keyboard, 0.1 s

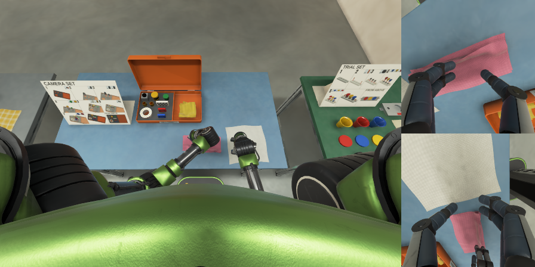R 201 862 254, 0 100 3, -16 3 -99, 39, tips 0 -28 146, 12 27 147, -12 27 147. L -18 891 280, 0 100 0, -86 0 51, 46, tips 0 32 145, 12 -31 147, -12 -31 147. Base. Head 0 69. Camera 953, 0 93 36, 100 0 0

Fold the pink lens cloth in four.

R> d1 w1 L> d4 f2 w4 q3
